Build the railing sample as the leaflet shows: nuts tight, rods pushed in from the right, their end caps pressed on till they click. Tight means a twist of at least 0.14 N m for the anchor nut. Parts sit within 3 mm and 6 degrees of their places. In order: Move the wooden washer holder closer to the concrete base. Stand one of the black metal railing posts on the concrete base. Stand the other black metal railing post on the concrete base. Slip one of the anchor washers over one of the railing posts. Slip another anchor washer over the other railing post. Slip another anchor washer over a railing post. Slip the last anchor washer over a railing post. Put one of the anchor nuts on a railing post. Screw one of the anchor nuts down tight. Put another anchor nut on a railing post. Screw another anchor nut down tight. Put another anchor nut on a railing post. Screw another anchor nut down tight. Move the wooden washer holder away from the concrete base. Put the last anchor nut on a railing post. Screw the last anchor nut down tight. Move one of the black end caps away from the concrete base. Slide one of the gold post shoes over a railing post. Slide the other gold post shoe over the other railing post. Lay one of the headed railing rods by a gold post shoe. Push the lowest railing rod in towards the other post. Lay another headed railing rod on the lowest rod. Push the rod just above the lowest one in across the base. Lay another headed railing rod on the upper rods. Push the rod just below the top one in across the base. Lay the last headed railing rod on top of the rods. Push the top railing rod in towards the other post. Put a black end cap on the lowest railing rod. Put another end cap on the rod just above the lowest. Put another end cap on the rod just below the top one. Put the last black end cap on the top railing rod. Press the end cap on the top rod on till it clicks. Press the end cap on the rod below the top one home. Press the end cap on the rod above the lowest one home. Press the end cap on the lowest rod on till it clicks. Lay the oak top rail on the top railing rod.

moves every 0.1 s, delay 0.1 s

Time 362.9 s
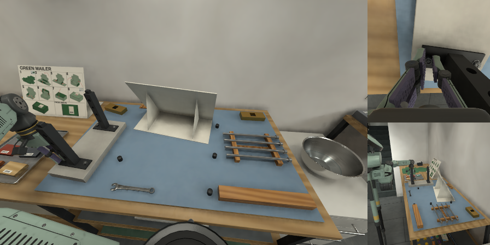C542 R376620334512599498599488500010e418553259

hold
hold
R499500499500500498500
R499501498499500495500
R499501498499500494500
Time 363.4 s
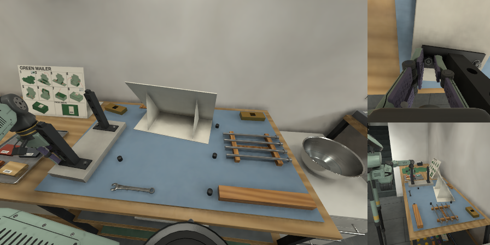C542 R376620334513599498599487500018e418553260

hold
hold
R500500500
hold
R500500499500500500495
hold
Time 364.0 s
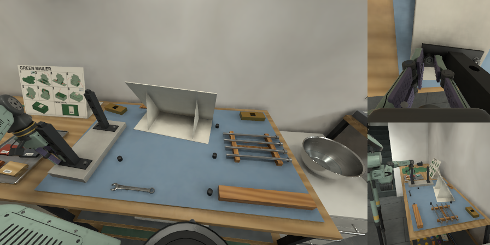C542 R376620333518598497598482500018e417555262

R500500500
hold
R500500501502512500497
R499501501506533499500
R498501501509547498496
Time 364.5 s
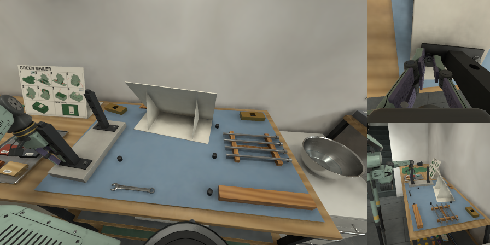C542 R376620333518598497598482493013e417556262

R498501501510552498508
R498501501510551499500
R499500502510551498500
R499500502509552498500
R499500502510553499500
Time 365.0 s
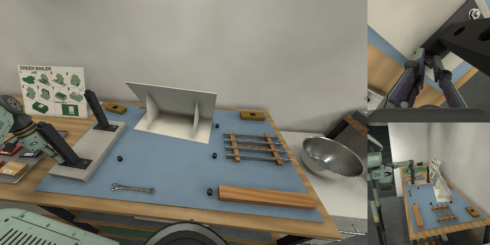C542 R375621333518598497559487420013e416560262

R500500502510551499500
R500501502510551498500
R500501502510553498500
R501501502510553498500
R501500502510551498500
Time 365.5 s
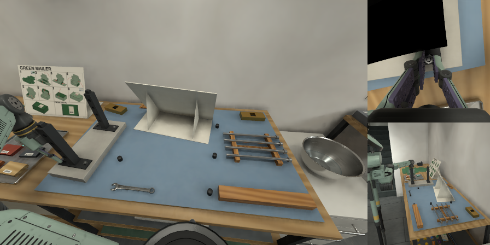C542 R375621335518598497455505411013e416563262

R501500502510551498500
R501500501510552498500
R502500501510551498500
R502500500510552498500
R502500500510552498500
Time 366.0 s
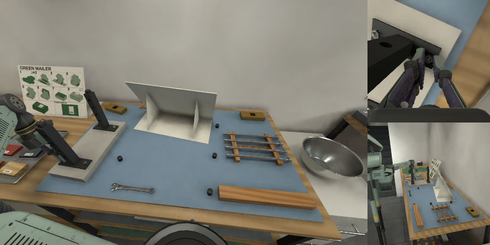C542 R376620335518598497402518490013e415566262

R502500500509551499500
R501500499509551499500
R501500499508541498500
R500500500504519499500
R499500501498492500510
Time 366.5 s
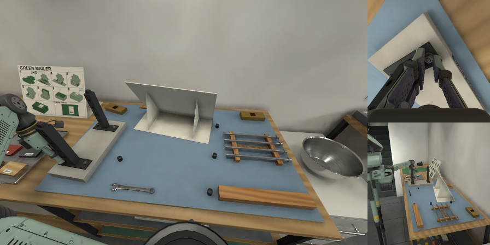C542 R377620335518598497434514574013e415568261

R499500501493466501504
R498501501491450502500
R498501501490445502500
R498500500490445502500
R498500500490447502500
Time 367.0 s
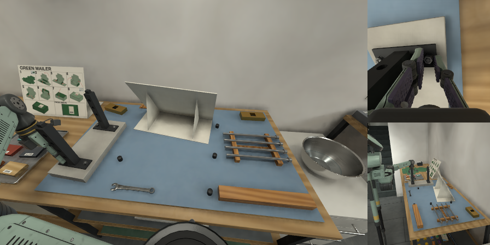C542 R376621335518598497404518521017e415567262

R498500499490446502500
R499500499490445502500
R499500499490445502500
R498500498490446502500
R499500498490445502500
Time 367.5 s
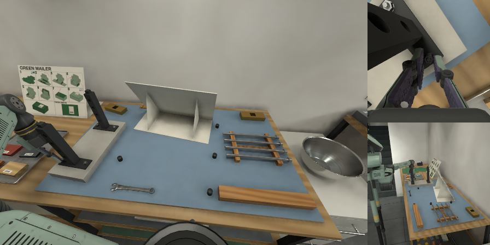C542 R375621335518598497433510426017e416564263

R499500498491446502500
R500500498491447501500
R500500498490445501500
R501500499490445502500
R502500498490447502500
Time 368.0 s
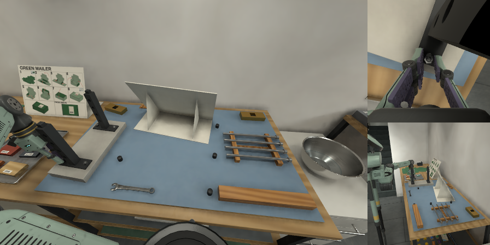C542 R375621334518598497530492405017e416561262

R502499498490447501500
R501499499490446501500
R502499500490445502500
R502500500490447502500
R501500500492459501500
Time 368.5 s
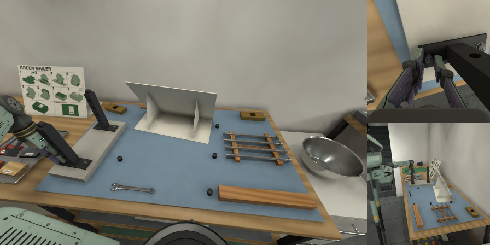C542 R376621333518598497596482479017e417557261

R501500500497481500500
R500500500499495500500
hold
R500500500500500500495
hold
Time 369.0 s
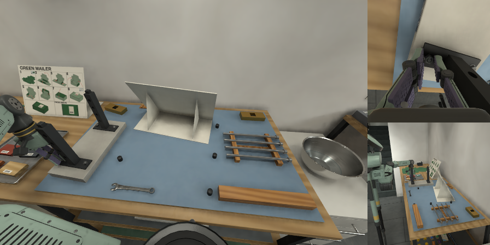C542 R376621333518598497597483518017e417555262

hold
hold
R500500500502513500500
R499500500506534499500
R498500500509549498500
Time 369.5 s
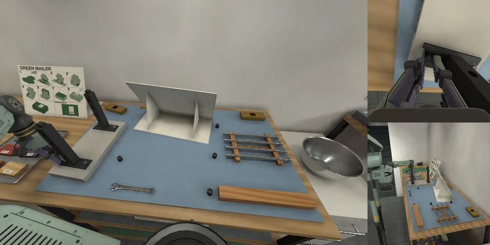C542 R376621333518598497598483510013e417555261

R498500501510553498500
R498500501510553498500
R498500502510554498500
R499500502511554499500
R499500502511554499500
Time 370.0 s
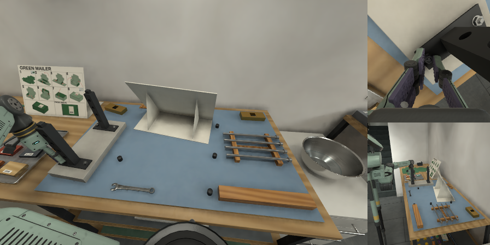C542 R375621333518598496560486422013e416560262

R499500502510554498500
R500500502510555498500
R500500502510554498500
R500500502510553498500
R501500502510554498500
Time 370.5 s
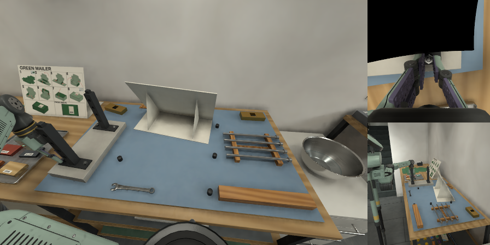C542 R375621335518598497463504407013e416563263

R501500502511555499500
R502500501511554498500
R502500501510554498500
R502501500510553498500
R502501500510555498500
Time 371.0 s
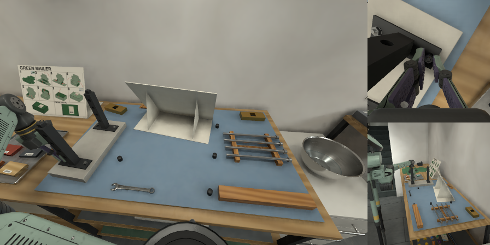C542 R376621335518598497403517485013e415566262

R502501500510555498500
R501501499510553498500
R501501499508542498500
R500501500503520499500
hold
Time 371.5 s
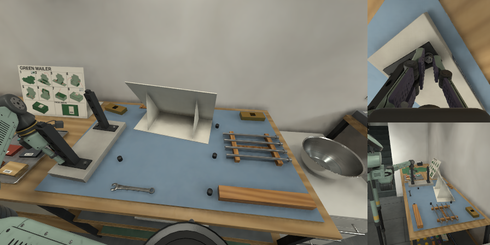C542 R377621335518598497434514574013e415568261

hold
R499501501496476501504
R498501501492453502500
R498501501491447502500
R498500501490445502500
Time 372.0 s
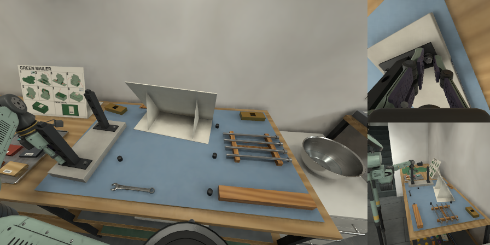C542 R376621335518598497416517551017e415567262

R498500500490446502500
R498500500490447502500
R498500499490446502500
R499500499490445501500
R499500498490445501500
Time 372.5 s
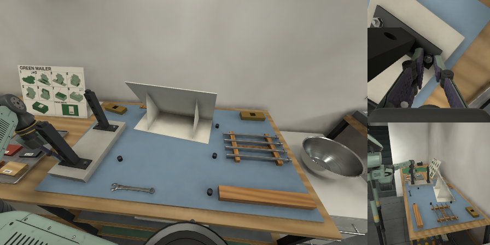C542 R375621335518598497414514451017e416565263

R499500498490447502500
R499500498490446502500
R499500498490446502500
R500500498490446502500
R501500498490445502500
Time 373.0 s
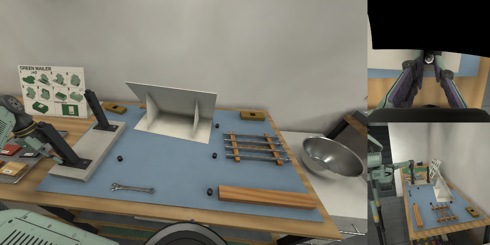C542 R375621334518598497488499401017e416563262

R501500498491446502500
R501500498490445502500
R502499499490446501500
R502499500490446501500
R502499500490446502500
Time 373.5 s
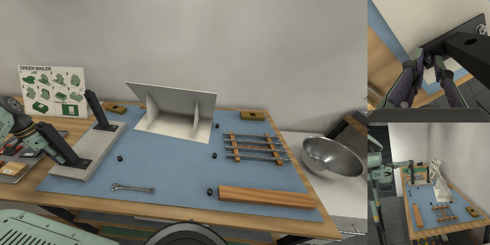C542 R375621333518598497585483449017e416559261

R502500500490449502500
R501500500494469501500
R501500500498489500500
hold
R500500500500500500495
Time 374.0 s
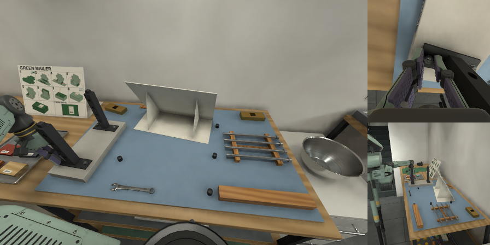C542 R376621333518598497597483517017e417556261

hold
hold
R500500500
R500500500501504500500
R499500500504523499500
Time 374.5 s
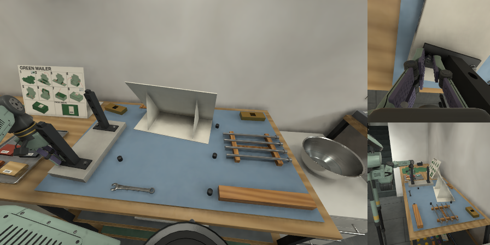C542 R376621333518598497597483518013e417556261

R498500500508543498500
R498500500510552498500
R498500500511555498500
R498500501510555499500
R498500501510554499500
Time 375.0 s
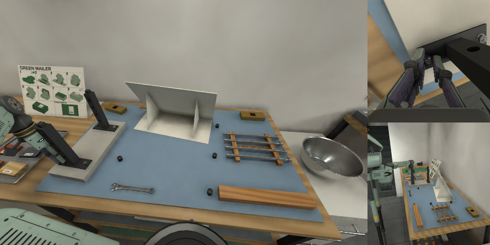C542 R376621333518598497581483445013e416559261

R499500502510554498500
R499500502510554498500
R499500502510554498500
R500500502510554498500
R500501502510554499500
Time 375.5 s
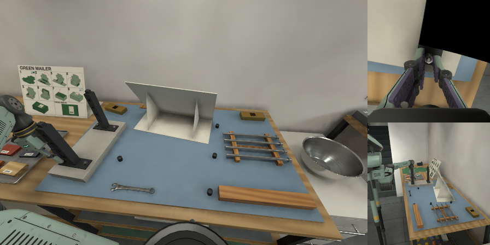C542 R375621334518598497493498400013e416563263

R501501502511554498500
R501500502511554498500
R502500501510554498500
R502500501510555498500
R502500501510553498500
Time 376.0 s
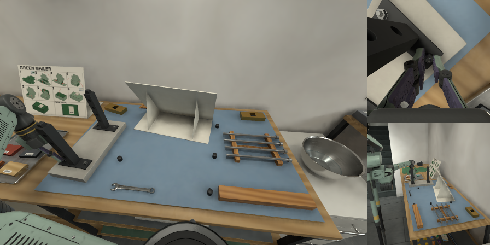C542 R375621335518598497416514447013e416565263

R502500500510553498500
R502500500510554498500
R502500499510555498500
R501500499510551498500
R500501499506532499500
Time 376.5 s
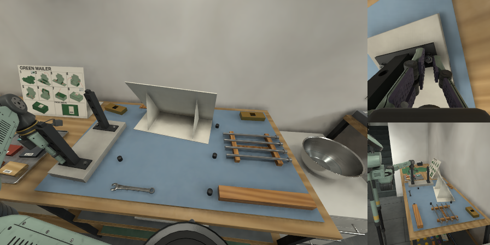C542 R377621335518598497418517555013e415568262

R500501500501507500504
R499501501496479500500
R499501501492456501500
R498501501490447502500
R498501500490446502500
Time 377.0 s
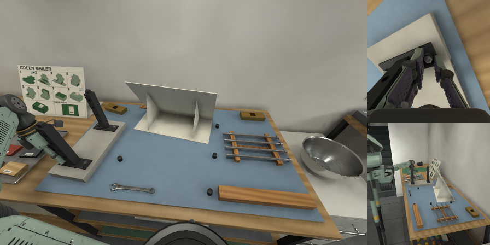C542 R377621335518598497415517550017e415568262

R498501500490447502500
R498500499490446502500
R498501499490445502500
R498501499491446502500
R499501499491446501500
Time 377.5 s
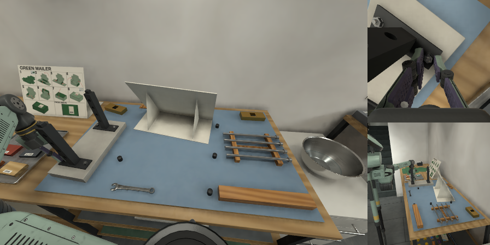C542 R375621335518598497414514450017e415565263

R499501498490445501500
R500501498490445501500
R500500498490447502500
R501500498490446502500
R501500498490445502500
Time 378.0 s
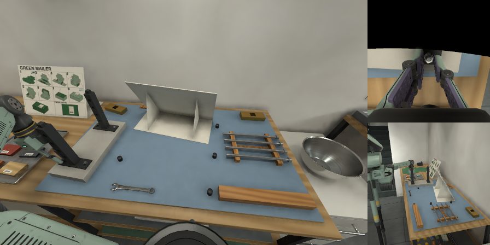C542 R375621334518598497498497400017e416563262

R501500498490446501500
R501500498490446501500
R501500499490445502500
R501500499490446502500
R502500499490447501500
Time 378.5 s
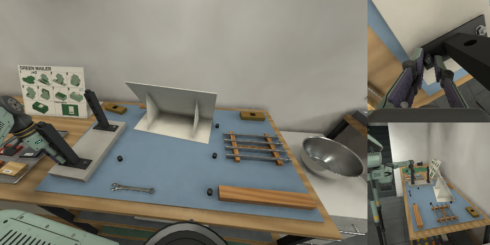C542 R375621333518598497585483450017e416559261

R502500500491450501500
R502500500494469501500
R501500500498489500500
hold
hold
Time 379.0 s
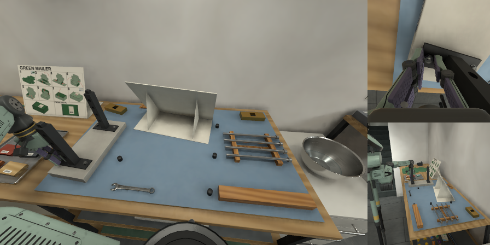C542 R376621333518598497597483518017e417556261

R500500500500501500495
hold
hold
R500500500500500500497
hold
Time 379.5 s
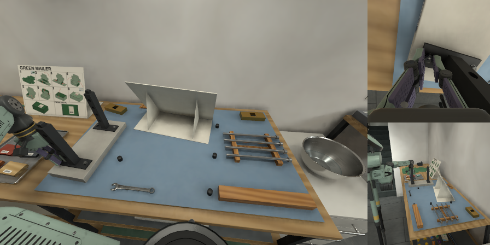C542 R376621333518598497597483517013e417556261

hold
R500500500500503500496
R499501500504523499509
R498501500508544498500
R498501501510553498500
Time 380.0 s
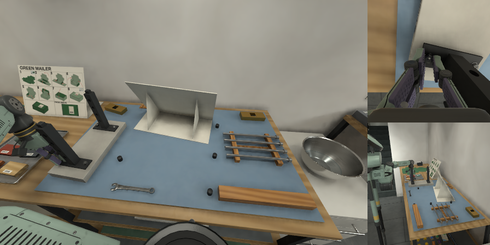C542 R376621333518598497598482503013e417557261

R498501501510555498500
R498501501510554498500
R499501502510553498500
R499501502511554498500
R499501502511555498500
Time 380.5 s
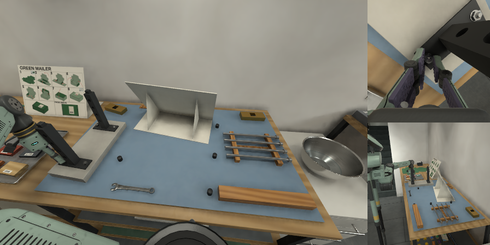C542 R375621334518598496553487416013e416561262

R500501502510555498500
R500501502510554499500
R501501502510554498500
R501501502510555498500
R501501502510555498500
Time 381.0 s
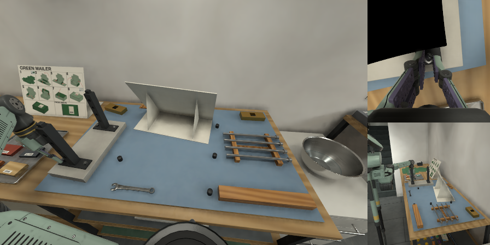C542 R375621335518598497454505411013e416564263

R502501501510554498500
R502501501511554498500
R502501500510554497500
R502501500510556498500
R502501500510555498500
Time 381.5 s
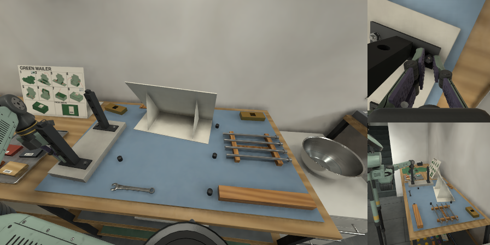C542 R376621335518598497402518495013e415567262

R502501500510554498500
R501501499509549498500
R501501500506531498500
R500501501501508499510
R499501501496479501504
